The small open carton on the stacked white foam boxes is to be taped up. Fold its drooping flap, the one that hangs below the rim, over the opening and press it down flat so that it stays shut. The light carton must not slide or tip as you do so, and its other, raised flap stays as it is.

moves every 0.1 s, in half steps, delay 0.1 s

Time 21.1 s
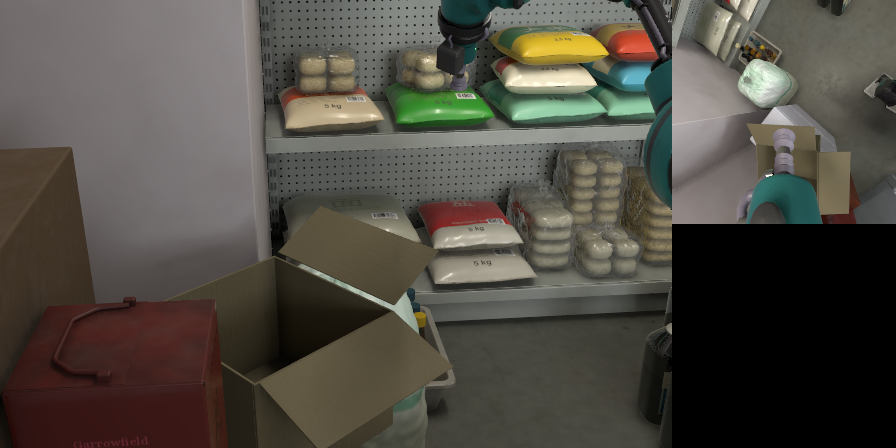C523 R540562530505587549580526446040e599521547

hold
R500504500499498498500
R495514498495490498500
R486532496486478496500e498512513
R477552492480464493500e495516516
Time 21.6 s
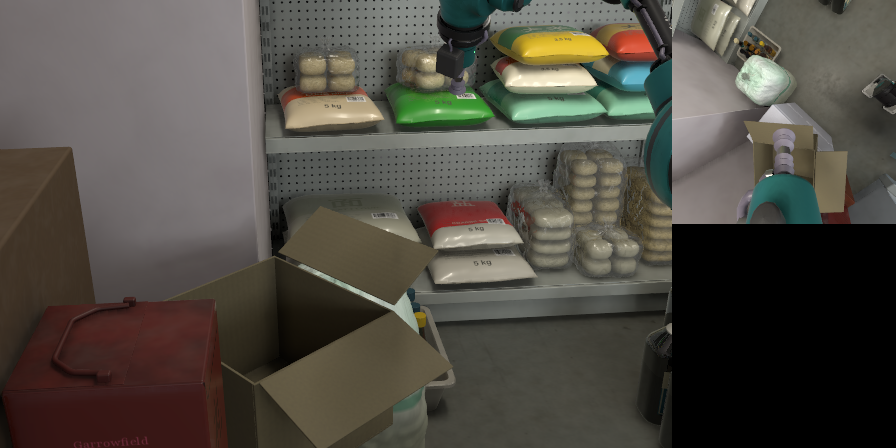C523 R539564530503589546583524450040e599522548

R468570488476448495500e492524523
R456584483477432497500e486530524
R447594479484418500500e478530519
R438604471494402506500e470530512
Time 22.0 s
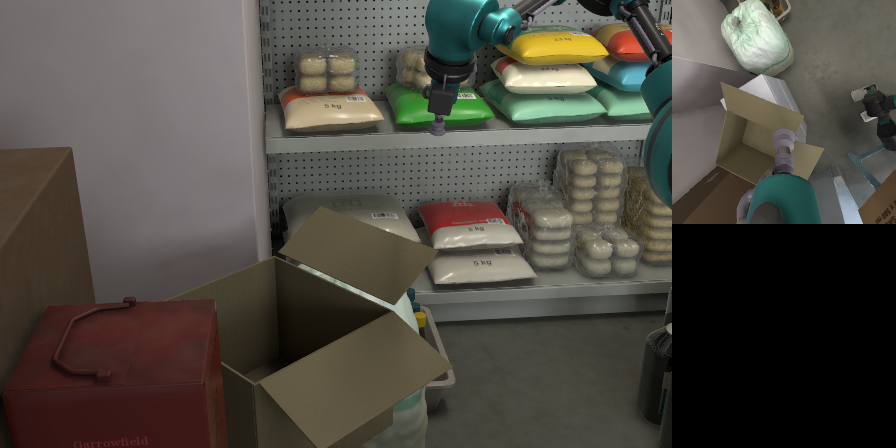C523 R531580527490595530598514487040e597527552

R439610461505386509500e462528505
R451614445509372509500e457530501
R472612429509366509500e458530498
R501608415507364508500e461532499
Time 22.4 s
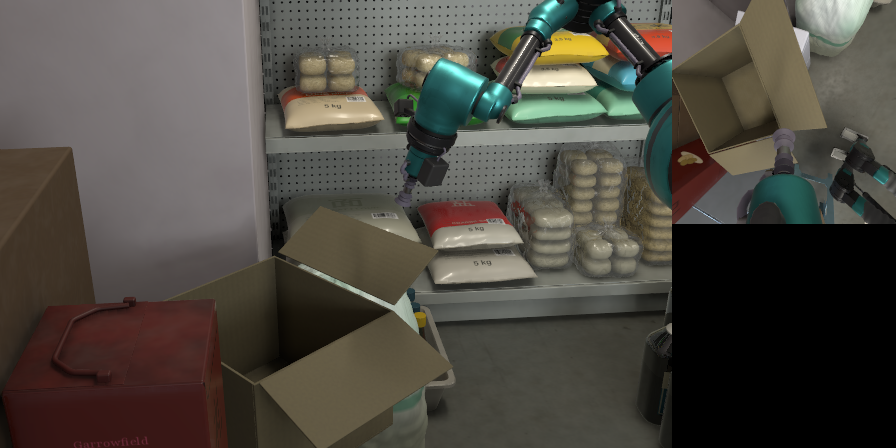C523 R519605517467594512571516568040e588533553

R531600407502368508500e463532500
R555586410497380506500e470530500
R567570419493396504500e475528500
R565552436490416503500e480524502
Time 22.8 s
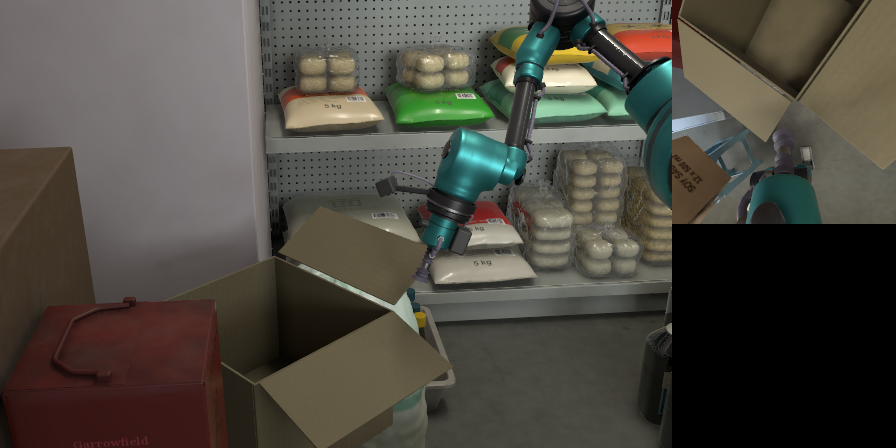C523 R527625497466592479486517598040e580539552

R554534454490440503500
R535518473494464501500
R515506489497484499500
hold
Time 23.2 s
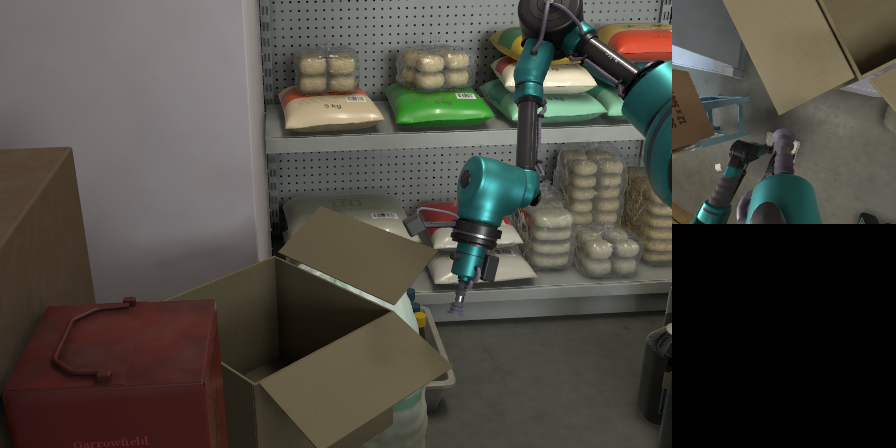C523 R537632489476590463450521584040e577543553

hold
hold
R499522503497500502500
R497544504495500503500
R496560505493502504500
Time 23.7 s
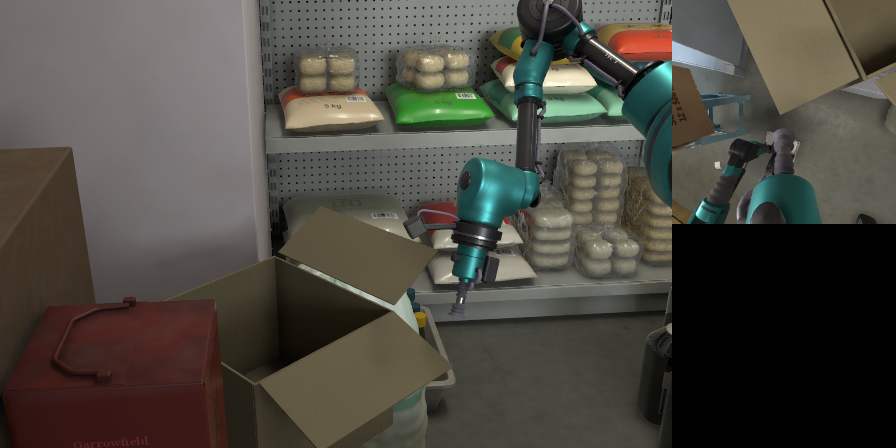C523 R537633489477589462449522583040e576545554

R495568503491502505500
R495564503493500504500
R496550500495500503500
R492536493
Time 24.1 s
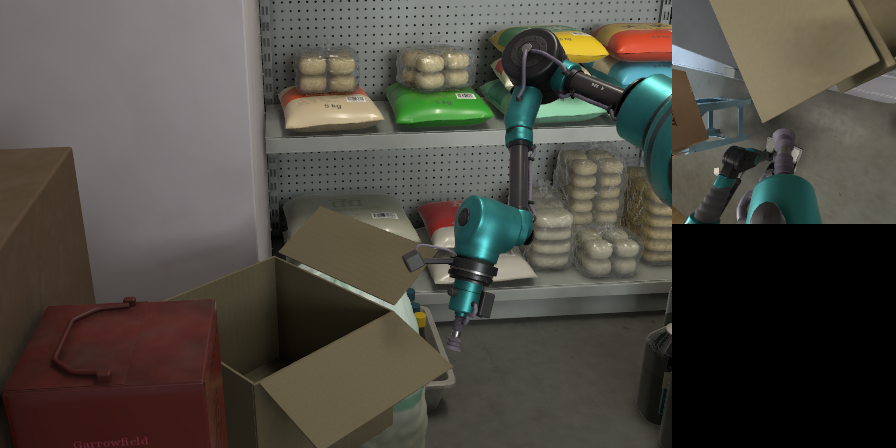C523 R536647489474587457449525582040e574563559

R487528489
R484518484
R480504481
R484488484
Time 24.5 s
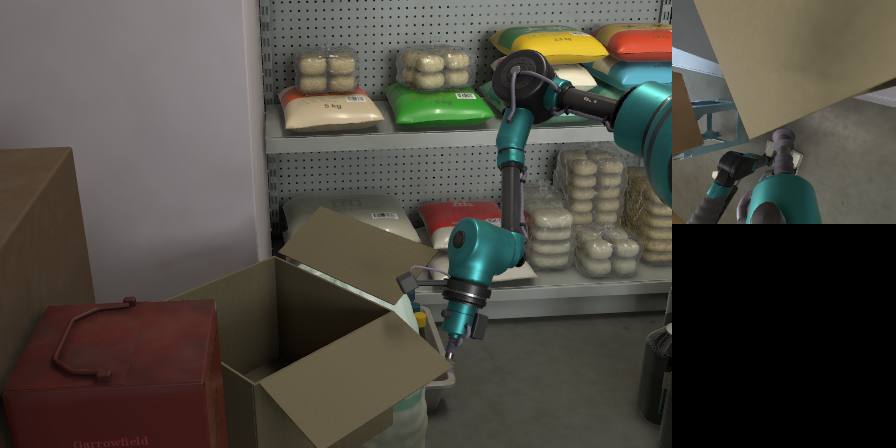C523 R534654487473586456449526582040e571570558

R492476486
R503468489
R509464491e507478501
R509458491
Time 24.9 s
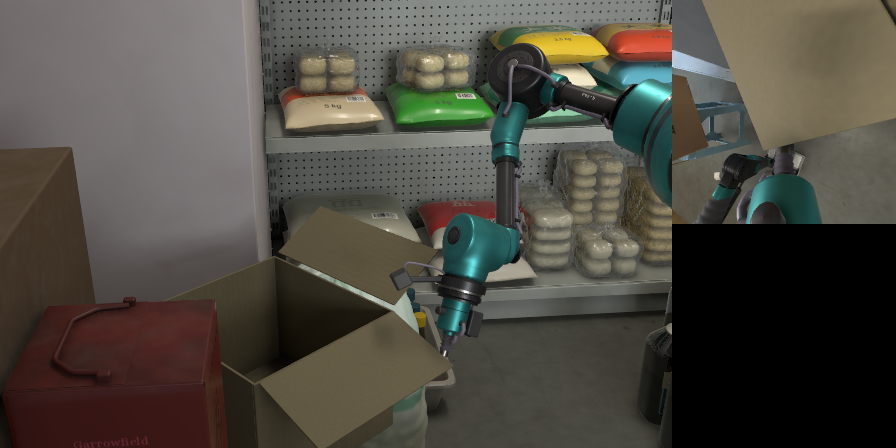C523 R532649484473586456449526582040e569566555

R507450492501500502500
R504442495502502503500
R498438501503502505500
R491438509508504510500
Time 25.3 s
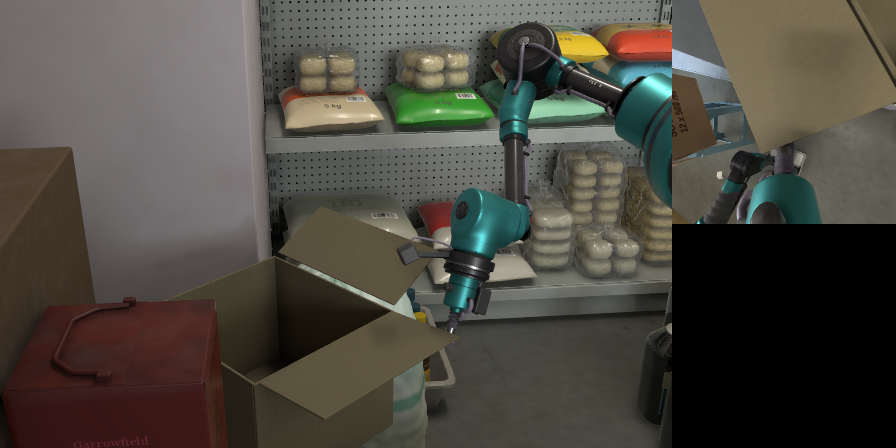C523 R533638482472586457449525583040e572557555

R485440515510506510500
R478444522511506512500e526454497
R473446526513506511500e526454493
R470450528514506508500
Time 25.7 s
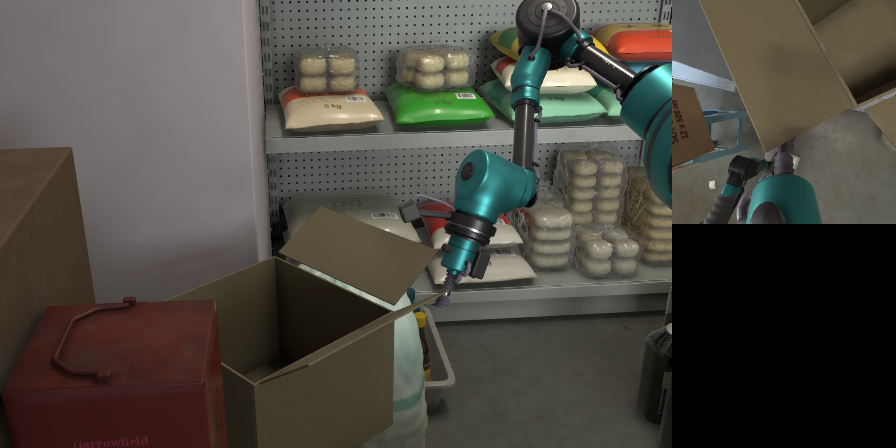C523 R530625486463586464451515586040e577546555

R466454526516506507500
R456462524516506505500e503462473
R448472522515506503500e493482479
R442482519515506503500e480496481
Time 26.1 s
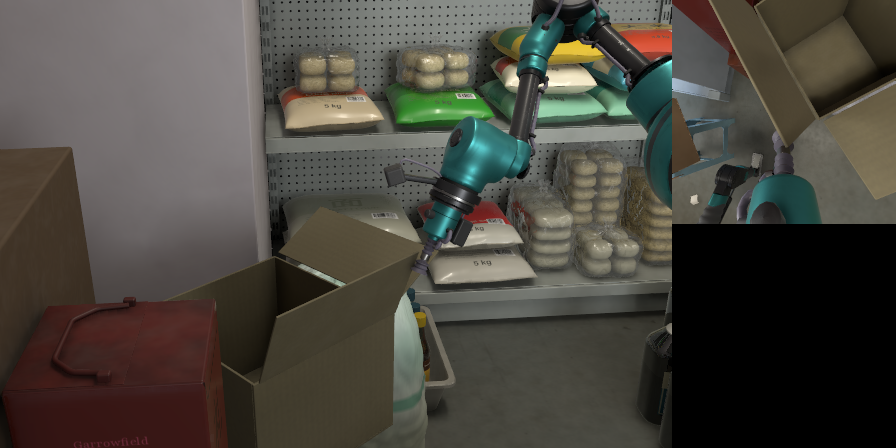C523 R522615491457587475454503589040e580535550

R438490516514506501500e472508483
R438500516511504499500e468522488
R439508518511504499500e466532492
R440514515511504499500e464538493
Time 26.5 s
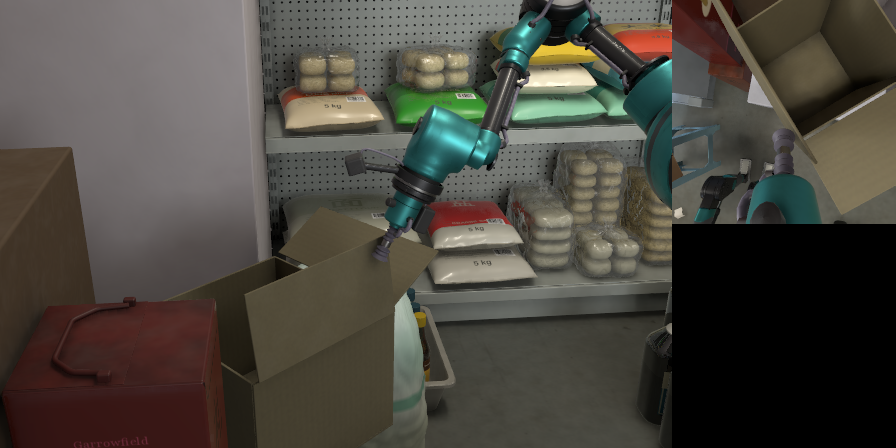C523 R511613495456589485457494590040e575537546

R441520513508502498500e461544492
R442526512508502498500e460550490
R443530509508504498500e463548486
R447536507507502496500e463552484
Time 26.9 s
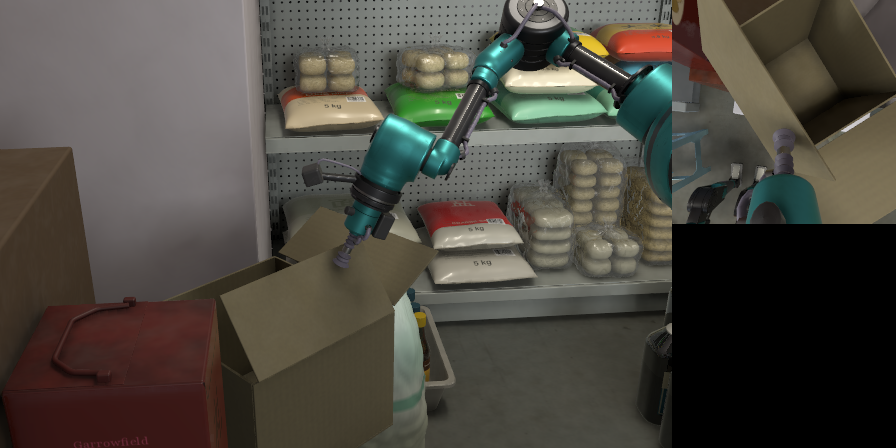C523 R496617498458591493459488591040e567546544

R451538507505502497500e466554485
R460540506505502497500e473554488
R471538505e476544486
R481534504503502498500e483530486
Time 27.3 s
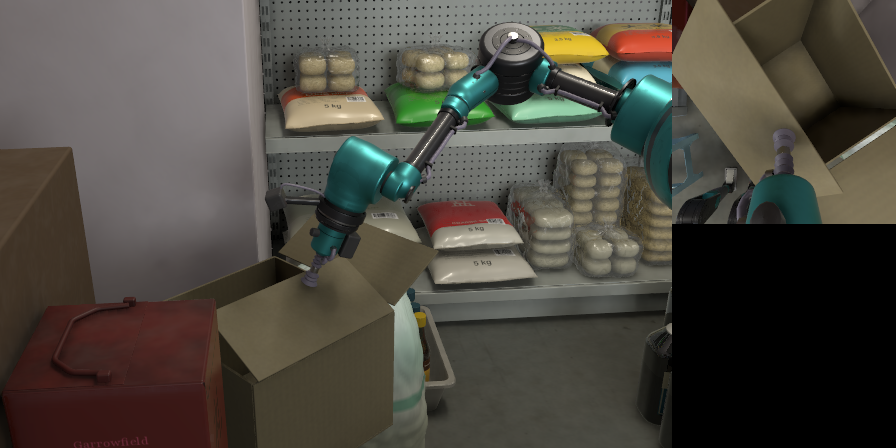C523 R485625500461592498460485591040e559558540

R489528504e489526492
R494526501501500497500e492528498
R497524502501500497500e496522500
R498520501e495516498
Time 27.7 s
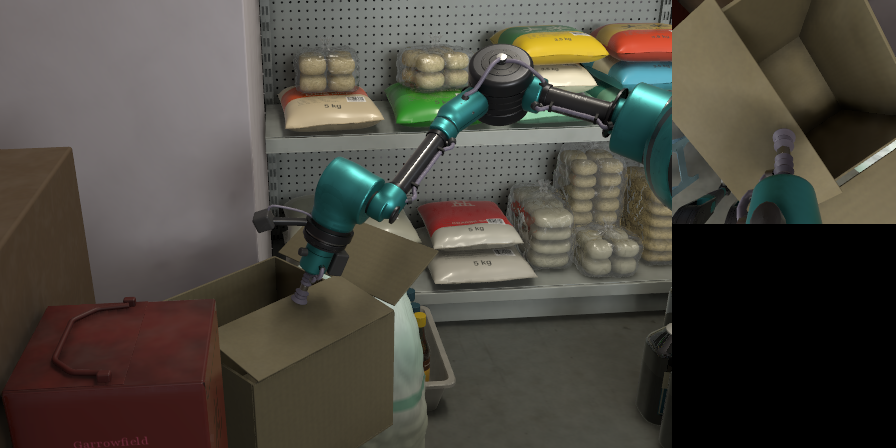C523 R482632501463593500461485591040e556565539

R501518502
hold
hold
hold
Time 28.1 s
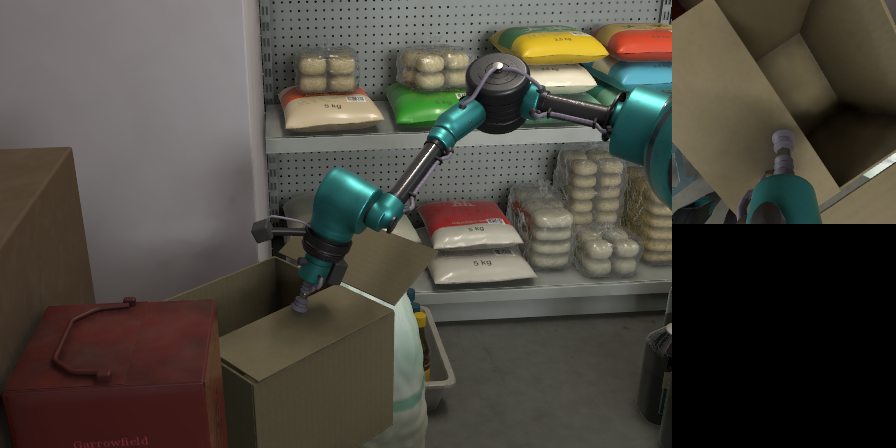C523 R482636501463593500461484591040e556567538

R502478499
R506452499
R513428499
R522416502
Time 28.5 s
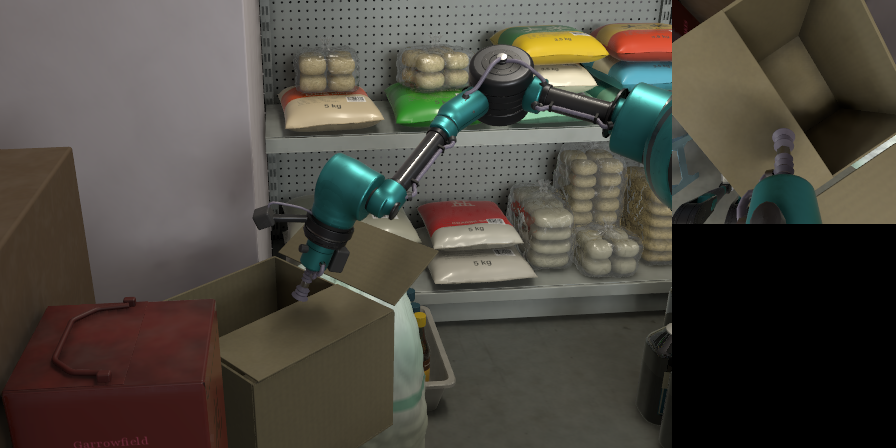C523 R483629501463593500461484591040e557564539

R532412500
R538412499e530462525
R546420500e534468529
R548430500e533472527
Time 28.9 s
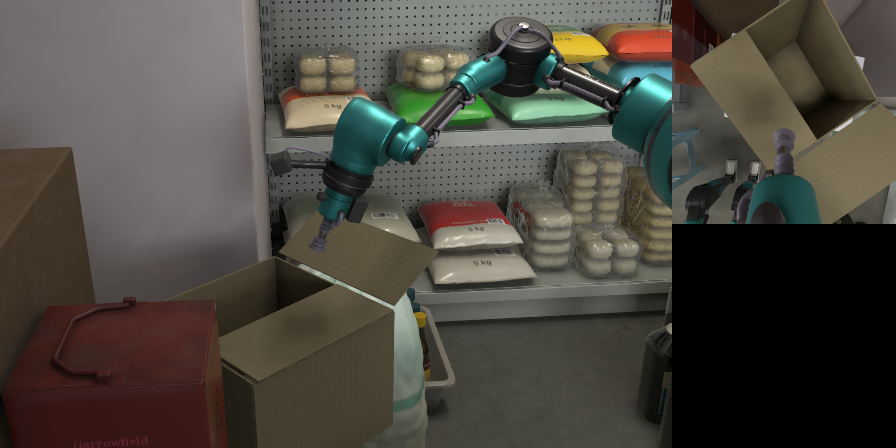C523 R491609501463593500461484591040e563555545

R544444501
R534462499
R519480501
R505494502
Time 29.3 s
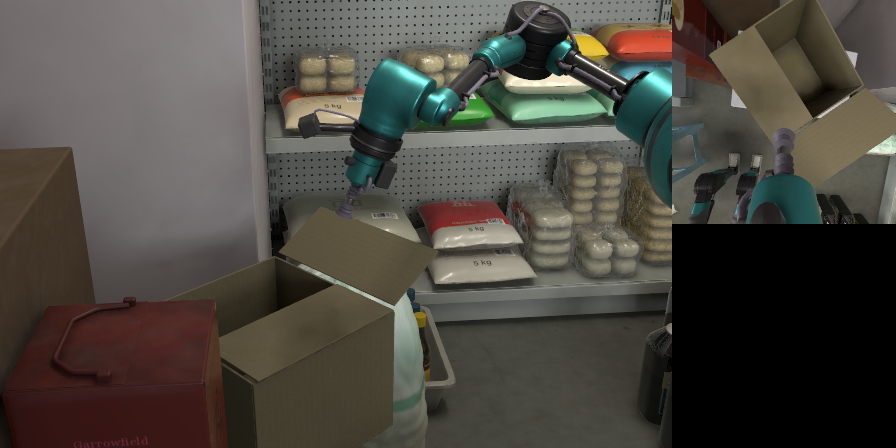C523 R499598501463593500461484591040e569550550

hold
hold
hold
hold
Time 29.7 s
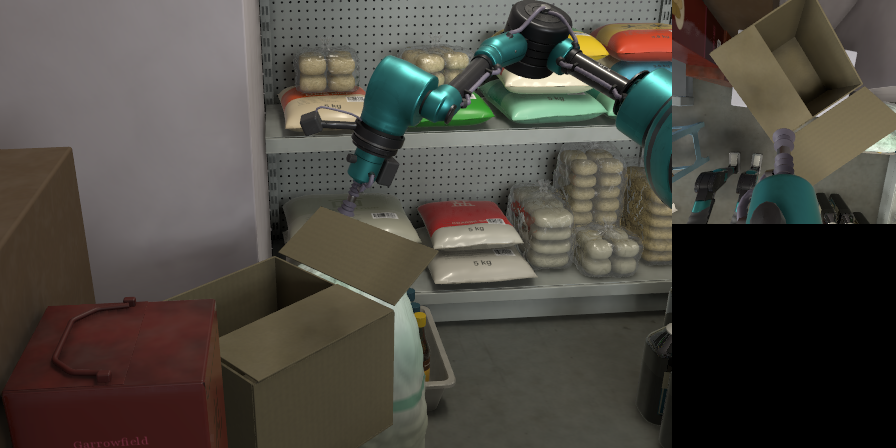C523 R500598501463593500461485591040e570549550

hold
hold
hold
hold
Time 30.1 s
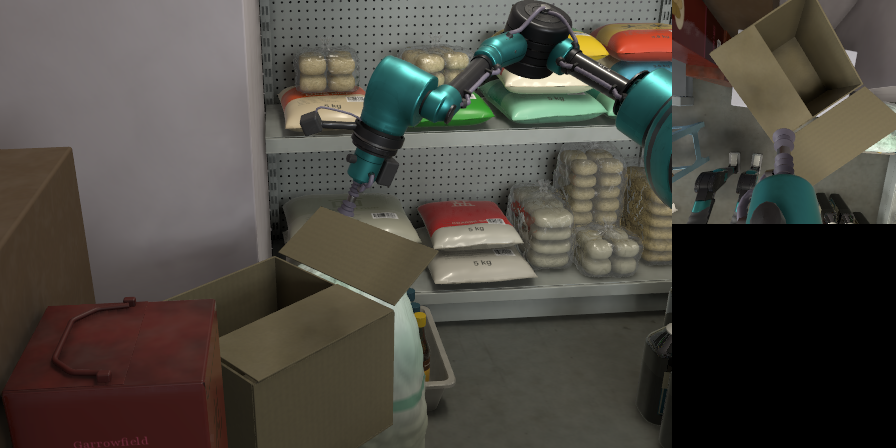C523 R499598501463593500461485591040e570549550

done
